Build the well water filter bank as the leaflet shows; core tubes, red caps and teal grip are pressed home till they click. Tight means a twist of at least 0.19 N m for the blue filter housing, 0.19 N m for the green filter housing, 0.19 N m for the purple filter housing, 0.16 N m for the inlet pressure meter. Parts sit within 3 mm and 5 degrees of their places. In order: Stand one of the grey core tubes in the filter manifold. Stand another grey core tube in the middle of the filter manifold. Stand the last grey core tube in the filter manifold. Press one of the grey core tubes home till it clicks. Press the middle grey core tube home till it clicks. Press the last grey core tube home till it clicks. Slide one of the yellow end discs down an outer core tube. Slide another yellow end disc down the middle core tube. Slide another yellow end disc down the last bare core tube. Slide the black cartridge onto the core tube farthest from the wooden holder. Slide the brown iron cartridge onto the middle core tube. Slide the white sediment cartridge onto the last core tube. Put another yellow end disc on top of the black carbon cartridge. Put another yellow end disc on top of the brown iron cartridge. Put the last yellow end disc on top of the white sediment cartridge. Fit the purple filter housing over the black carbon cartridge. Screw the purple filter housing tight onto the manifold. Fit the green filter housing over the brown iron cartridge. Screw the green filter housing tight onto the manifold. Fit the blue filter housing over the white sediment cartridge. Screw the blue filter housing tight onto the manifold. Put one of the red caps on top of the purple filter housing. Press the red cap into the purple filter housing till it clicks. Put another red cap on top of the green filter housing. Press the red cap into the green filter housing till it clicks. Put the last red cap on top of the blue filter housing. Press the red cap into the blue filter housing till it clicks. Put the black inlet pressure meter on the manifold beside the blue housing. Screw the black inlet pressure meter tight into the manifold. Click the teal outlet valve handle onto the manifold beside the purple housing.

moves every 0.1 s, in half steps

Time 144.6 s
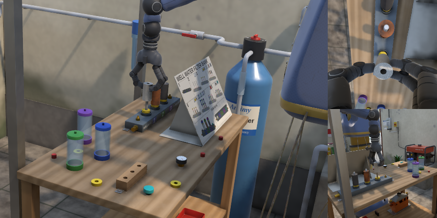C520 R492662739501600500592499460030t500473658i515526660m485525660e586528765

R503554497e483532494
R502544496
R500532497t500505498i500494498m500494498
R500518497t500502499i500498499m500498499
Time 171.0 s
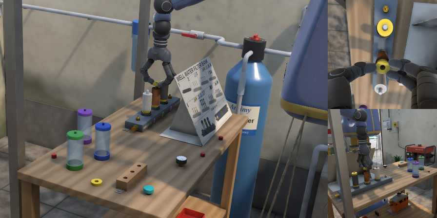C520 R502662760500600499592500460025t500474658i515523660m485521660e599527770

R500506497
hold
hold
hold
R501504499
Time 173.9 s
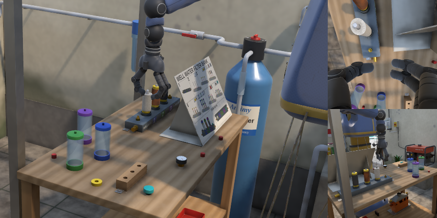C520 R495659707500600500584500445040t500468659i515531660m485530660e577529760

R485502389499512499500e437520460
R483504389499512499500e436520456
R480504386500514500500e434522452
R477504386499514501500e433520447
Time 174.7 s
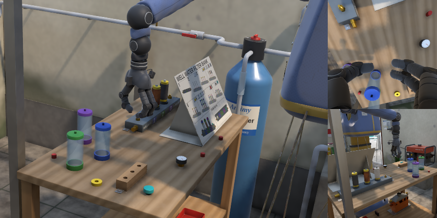C520 R483661660500600500571500429040t500468659i515531660m485530660e547536737

R464504389500512500500e436520426
R464504389499512501500e437522419
R460500390499514501500e432490408
R464506389500512500500e432486402
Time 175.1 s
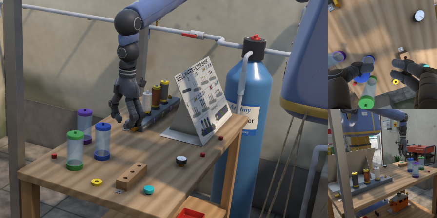C520 R476662640501600499564499423040t500468659i515531660m485530660e532538719

R461506389501512501500e442500407
R461510392500512503500e452520411
R461516395499512501500e456528407
R464530398500510500500
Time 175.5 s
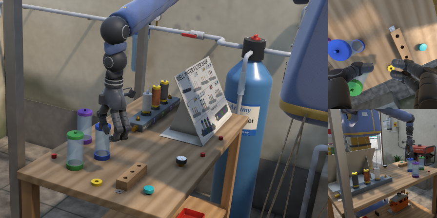C520 R467665618500600500557500418040t500468659i515531660m485530660e520540698

R468550405500510500500
R475572422500510503500
R481584444500508503500
R490584468500506503500
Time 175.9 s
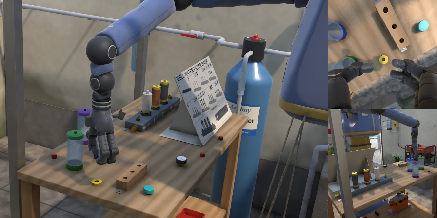C520 R460677599501600500551500414040t500468659i515531660m485530660e514551680

R496572487500504503500
R501550499
R503528500e500516492
R503512500
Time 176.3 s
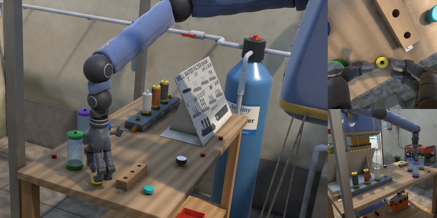C520 R459692597500600500549500413040t500468659i515531660m485530660e515559676

R501504499
R501502499
hold
hold
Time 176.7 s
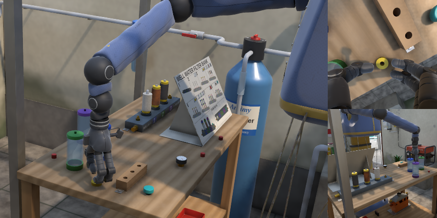C520 R459692597500600500549500413040t500468659i515531660m485530660e515559676

hold
hold
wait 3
R500510500t500503500i500499500m500499500
R499522499t500504499i500498499m500497499
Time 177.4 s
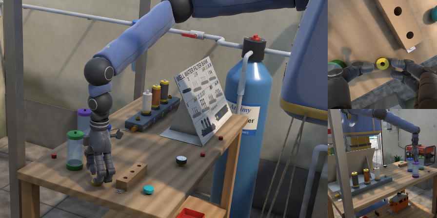C520 R459694597500600500549500413038t500469659i515530660m485530660e515560676

R500528497t500502500i500499500m500499500
R500526497t500503499i500498499m500498499
R501518499t500503500i500495500m500495500
R501506499
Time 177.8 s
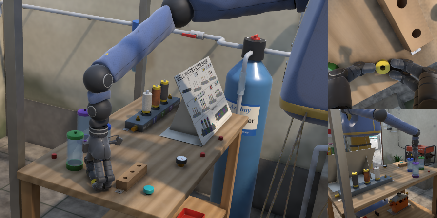C520 R459699597500600500549500413033t500472658i515528659m485528660e515563674

Rt500502501i500496501
Rt500502500i500496500m500496500
Rt500502500i500496500m500495500
Rt500498500i500495500
Rt500499500i500500501m500501500
Rt500502499i500499500m500500499
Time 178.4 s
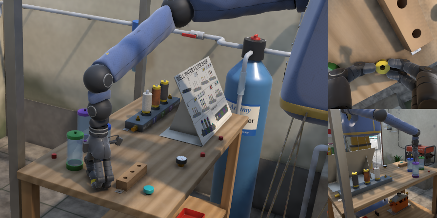C520 R459699597500600500549500413026t500473659i515523660m485522660e515563674

Rt500505498i500499499m500499499
hold
R501498499i500497499m500496499
R501486499t500504499
R503470500
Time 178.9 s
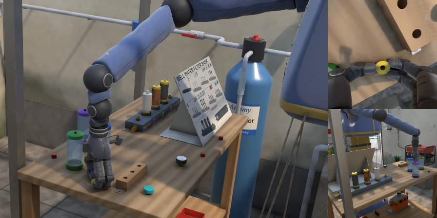C520 R459698597500600500549500413025t500475658i515523660m485522660e515563674

R514450512500498500500
R527438527500494500500
R544440552500492500500
R559448571500490497500e523458587
